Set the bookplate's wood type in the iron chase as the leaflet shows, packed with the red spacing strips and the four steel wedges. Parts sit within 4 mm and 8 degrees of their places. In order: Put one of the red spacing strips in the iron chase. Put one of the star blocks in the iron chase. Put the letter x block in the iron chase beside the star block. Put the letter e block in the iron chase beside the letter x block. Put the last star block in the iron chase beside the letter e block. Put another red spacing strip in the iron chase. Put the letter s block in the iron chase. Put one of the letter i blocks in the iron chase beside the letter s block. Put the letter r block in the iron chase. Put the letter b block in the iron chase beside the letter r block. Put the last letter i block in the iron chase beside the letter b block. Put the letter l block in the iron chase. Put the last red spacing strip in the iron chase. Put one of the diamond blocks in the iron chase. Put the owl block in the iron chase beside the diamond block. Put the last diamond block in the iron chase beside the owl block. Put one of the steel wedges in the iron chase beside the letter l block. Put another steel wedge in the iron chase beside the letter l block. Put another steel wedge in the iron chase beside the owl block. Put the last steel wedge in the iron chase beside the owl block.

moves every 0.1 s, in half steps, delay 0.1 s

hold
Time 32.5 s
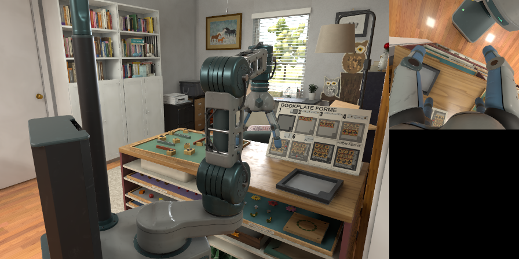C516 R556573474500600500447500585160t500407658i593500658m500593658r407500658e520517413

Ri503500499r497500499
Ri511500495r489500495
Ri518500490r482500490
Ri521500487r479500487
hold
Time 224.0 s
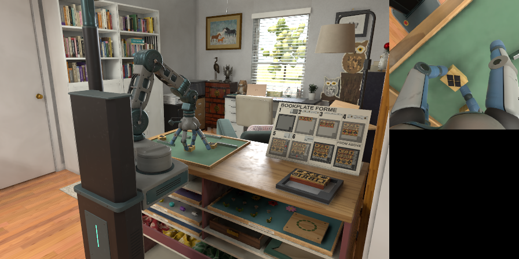C516 R495617587500600500544500590046t500467657i607500651m500532658r393500651e452509548

R542446462500504502500
R561472445500506502500
R584490424500506500500
R599498407500506500500
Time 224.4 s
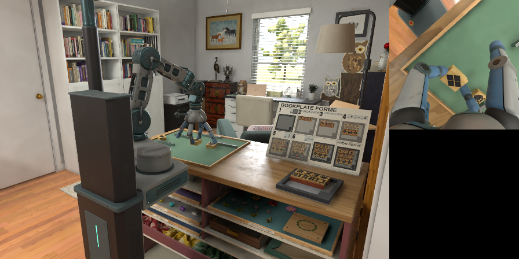C516 R505607578500600501546500589046t500467657i606500652m500532658r395500652e451506544

R610500400498508500500
R614500398498510500500e572514496
R614500396500510500500
R612500394500508498500
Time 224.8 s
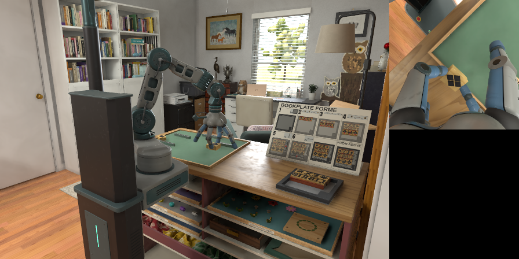C516 R528607557499600500551500586046t500467657i606500652m500532658r395500651e464508543

R614500396498508498500
R614500398498508498500
R612500398500508498500
R614502396500510498500
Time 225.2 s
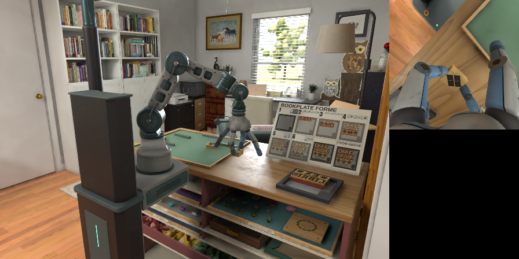C516 R552607534500600500556500583046t500467657i606500652m500532658r395500651e484512540

R614502396498510500500e608544460
R612506398498508500500
R610516400500508498500
R607526404500508496500
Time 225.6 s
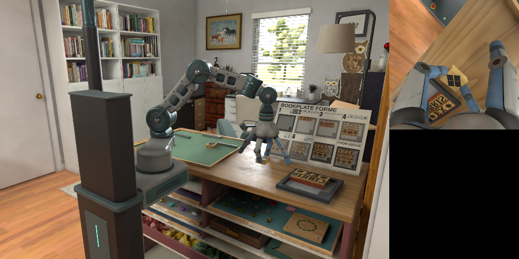C516 R576608513499600500561501579046t500467657i606500652m500532658r395500651e507520531

R593532415500508498500
R572532434
R550526457498504496500
R531518476
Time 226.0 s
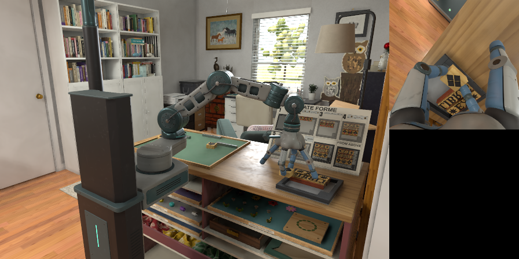C516 R594614496499600501564501576046t500467657i606500652m500532658r395500651e528530520

R515508491
hold
hold
hold
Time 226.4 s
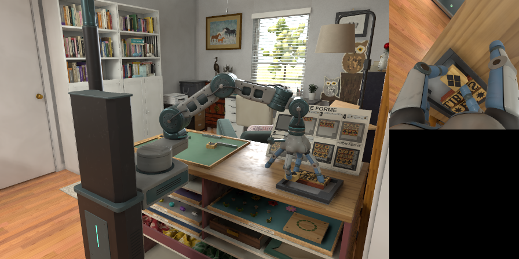C516 R597616493500600500565500576046t500467657i606500652m500532658r395500651e532532518

hold
R500514500
R502528500t500504499
R502532500i501500499m500493498r499500500
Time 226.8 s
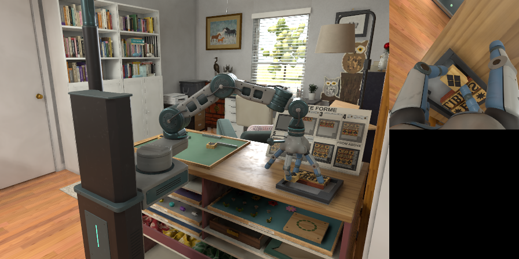C516 R597618494500600500565500576046t500467657i606500652m500532658r395500651e532533518

R500526502r498500499
R496516504i502500498r497500499
R496508504i503500498r497500498
R496502502t500504499
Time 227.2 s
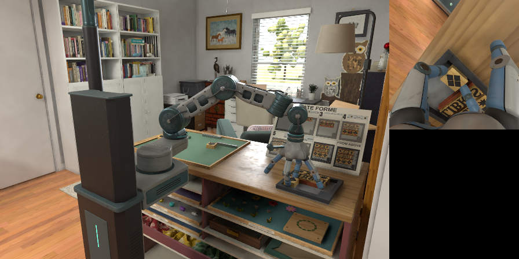C516 R597623494500600500565500576046t500467658i607500650m500532658r392500651e533535518

Ri502500499r498500499
Ri502500499
Rr499500499
Rt500503499m500495498
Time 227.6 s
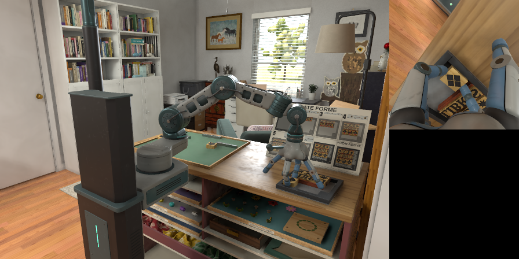C516 R597623494500600500565500576046t500467658i610500649m500532658r390500649e532534518

Rt500501500i499500500m500498500
Rt500499500m500501500r500500501
Rt500497500m500503500
Rt500496500m500504500
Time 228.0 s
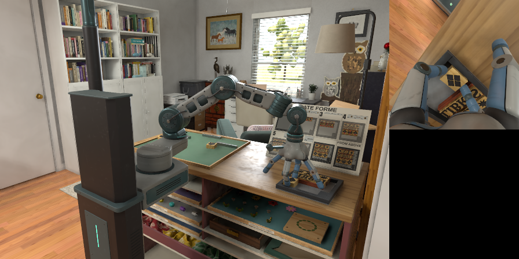C516 R597623494500600500565500576048t500466658i610500649m500533658r389500649e532534518

hold
Rt500497500r500500499
Rt500497500m500504500r499500499
Rt500496500
Rm500505500r499500499
R500500500504500498500t500496501
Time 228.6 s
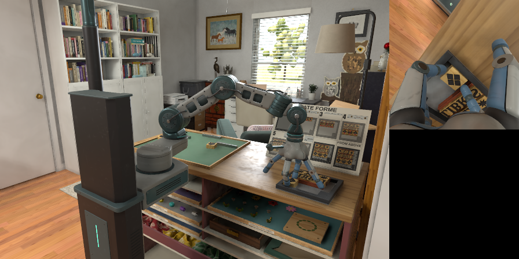C516 R597623494500600500565500576052t500463657i609500649m500535657r389500649e532534518

R500496496517500487500m500505501r501500500e477496473
R498490492529500476500
R500492498527500477500
R508498506519500485500t500497501m500499500
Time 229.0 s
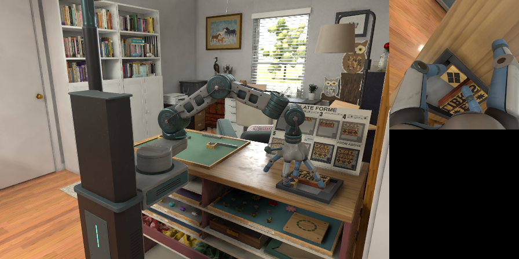C516 R597621494511599512564483575058t500462657i609500649m500539658r390500649e529533513

R513504515510500493500m500498500
R511502515t500500501
R507500512t500502500i502500499r498500499
R506500506t500503499
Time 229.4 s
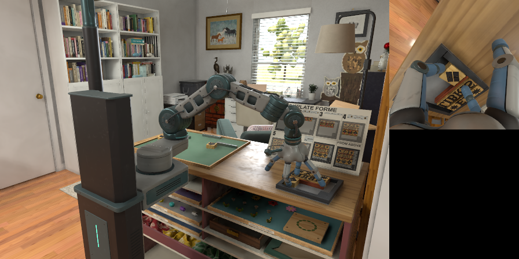C516 R599621497516597518563476573059t500460658i609500649m500538658r390500649e528533510

hold
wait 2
R500500502
R498498500
R496496496
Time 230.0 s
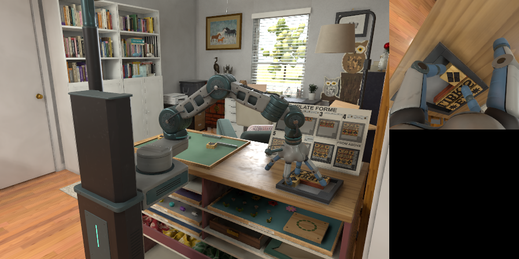C516 R600621497516597519563476573056t500462657i612500648m500537658r388500648e528533510

R494486494
R496470496i506500496r495500496
R496452504i508500494r492500493
R491440516496498502500i509500493r491500493
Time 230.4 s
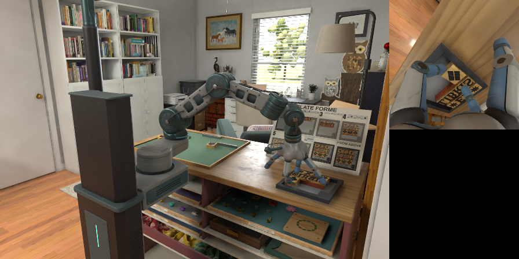C516 R599618496516597518563476573056t500462657i613500647m500537658r387500647e527531510

R478446535494496506500t500498500i507500494m500503500r493500494
R465464560489496509500i505500496r495500496
R449484585487494511500t500498500i503500497m500502500
R434494609485492513500e446482581
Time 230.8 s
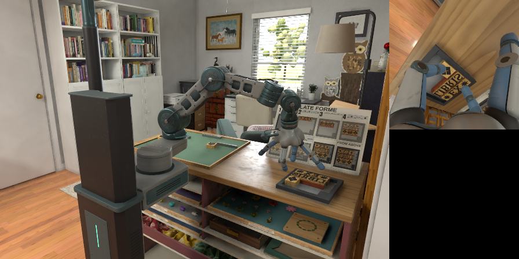C516 R595608503512598514563481576059t500461657i622500640m500539658r378500640e522525517

R425498622485492513500i501500499e435484585
R421500628485492511500
R419500630487490509500
R419500630490490507500
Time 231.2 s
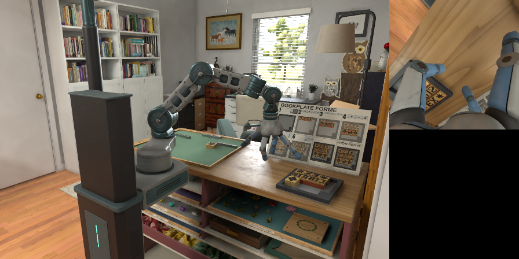C516 R579607527504600505559494580061t500460657i624500638m500540658r376500638e508521534

R419500630494490506500
R419500630498490504500
R419500628500490502500
R419500628500490502500e440496541
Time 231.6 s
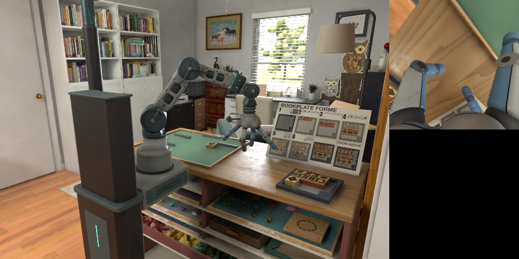C516 R562607554501600500554499584061t500460657i624500638m500540658r376500638e494517546

R419502628500490502500e444502539
R421502628500490500500
R421508626500490500500
R423516622502490500500
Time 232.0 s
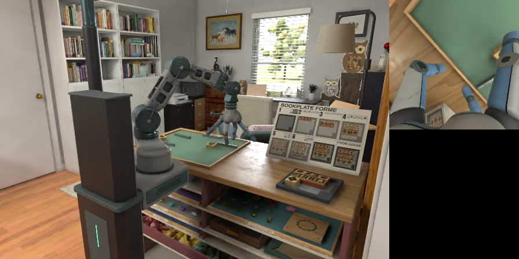C516 R544607582500600500548500588061t500460657i624500638m500540658r376500638e482516555

R430520612502492500500
R441522593502494502500
R456522568502494502500
R474518543
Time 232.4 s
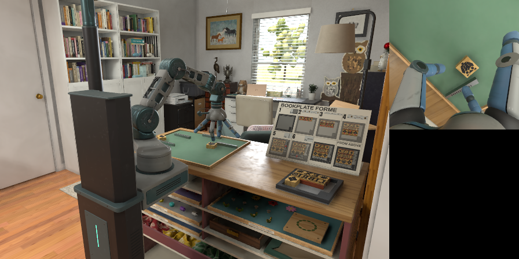C516 R529611605500600500543500591061t500460657i624500638m500540658r376500638e477518564

R487512523
R495504510
hold
hold
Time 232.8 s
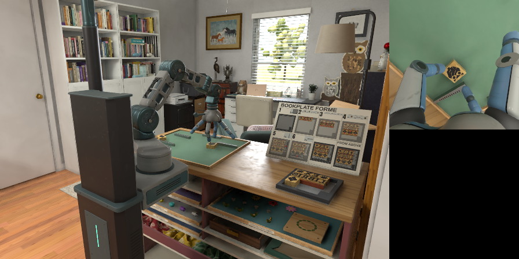C516 R525614611500600500541500591061t500460657i624500638m500540658r376500638e476520567

R500500500
R500510500
R500528500
R500538498e506518506
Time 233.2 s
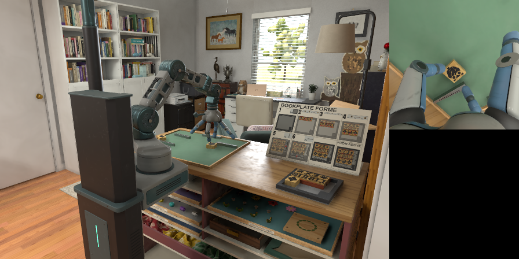C516 R525614611500600500541500591061t500460657i624500638m500540658r376500638e476520567

R500536500
R498526500
R500518500
R500512498t500505500m500494500
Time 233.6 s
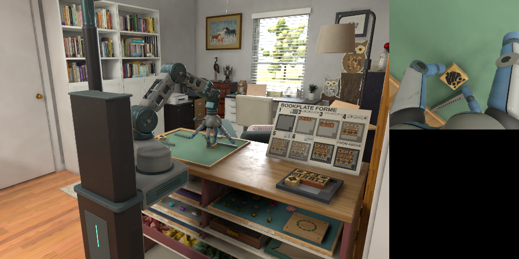C516 R525622611500600500541500591061t500460657i624500638m500540658r376500638e478523568

hold
Rt500505500
Rt500505500m500494500
Rt500505500m500494500
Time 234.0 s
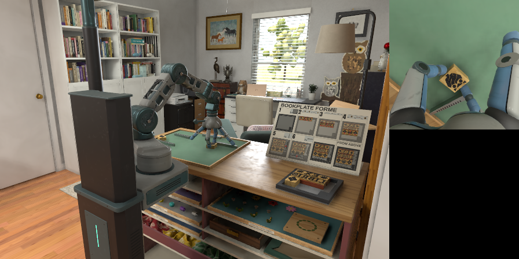C516 R525623611500600500541500591051t500465657i624500638m500535658r376500638e478524569

Rt500502500m500499500
Rt500502499i498500502m500495498
Rt500504498i494500505m500492497r504500504
Ri493500506m500492497r507500506
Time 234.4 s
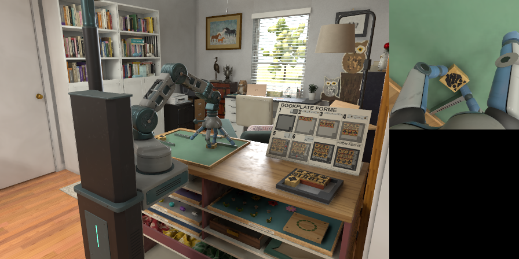C516 R525623611500600500541500591047t500467658i623500639m500533658r376500638e478523568

Rt500505498i493500505m500491497r507500506
Rt500505499i493500505r506500505
Ri493500505r506500505
Ri494500504
